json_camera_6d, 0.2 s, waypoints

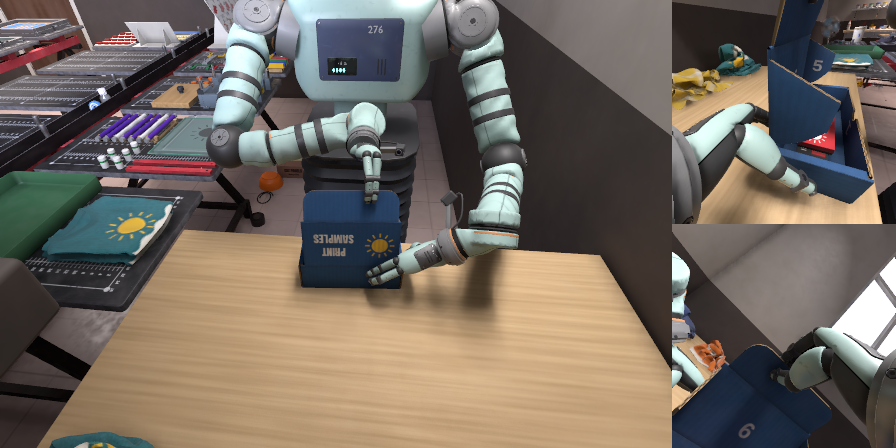R 59 -45 605, -2 98 -18, -5 -18 -98, 0, tips 13 32 103, 18 42 105, 7 42 105. L 105 78 696, -38 23 90, 80 -41 45, 81, tips 13 11 103, 17 -88 104, 3 -90 105. Base. Camera 562, -3 -76 -64
{"right": {"position": [0.059, -0.045, 0.605], "rotation": [0.998, 0.013, -0.055, -0.051, -0.178, -0.983], "gripper": 0.000, "thumb": [0.013, 0.032, 0.103], "index": [0.018, 0.042, 0.105], "middle": [0.007, 0.042, 0.105]}, "left": {"position": [0.105, 0.078, 0.696], "rotation": [-0.471, -0.882, 0.028, 0.796, -0.411, 0.445], "gripper": 0.081, "thumb": [0.013, 0.011, 0.103], "index": [0.017, -0.088, 0.104], "middle": [0.003, -0.090, 0.105]}, "base": [0.000, 0.000, 0.000]}

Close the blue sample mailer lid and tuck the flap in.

{"right": {"position": [0.059, -0.045, 0.610], "rotation": [0.998, 0.012, -0.055, -0.050, -0.268, -0.962], "gripper": 0.000, "thumb": [0.017, 0.061, 0.087], "index": [0.016, 0.023, 0.094], "middle": [0.004, 0.033, 0.099]}, "left": {"position": [0.105, 0.078, 0.696], "rotation": [-0.470, -0.882, 0.028, 0.797, -0.410, 0.444], "gripper": 0.081, "thumb": [0.013, 0.011, 0.103], "index": [0.018, -0.090, 0.103], "middle": [0.003, -0.089, 0.105]}, "base": [0.000, 0.000, 0.000]}
